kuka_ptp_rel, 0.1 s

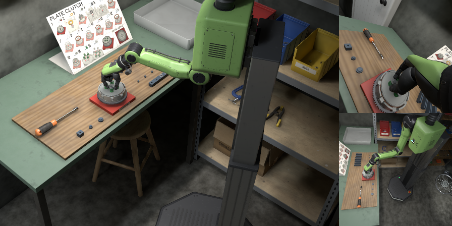R joints 4 1 98 -65 -2, 511 -166 971, 0 -4 -100, 100 2 0, 11, tips 15 29 125, 15 65 126, 6 45 76, -10 41 68. Torso joints 928. Base. Camera -66 1321 2317, 15 -71 -69, -97 -24 4

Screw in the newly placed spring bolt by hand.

GRIP(7.1)
SET_thumb({thumb_x -4.6, thumb_y 2.8, thumb_z 0.0})
SET_index({index_x 5.6, index_y -3.1, index_z 0.0})
